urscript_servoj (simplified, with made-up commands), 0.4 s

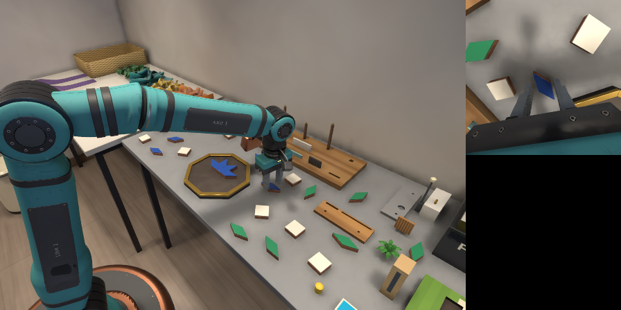R joints -6 8 104 0 68 -95, 712 74 34, 0 0 -100, -98 -19 0, 39. Base. Camera 387 -508 637, 25 77 -59, 94 -35 -5
servoj([-0.1122, 0.1374, 1.8152, 0.0045, 1.1854, -1.6522])
rq_move(164)
set_base([0.000, 0.000, 0.0000])

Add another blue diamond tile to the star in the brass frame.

servoj([-0.1154, 0.1397, 1.8229, 0.0046, 1.1755, -1.6490])
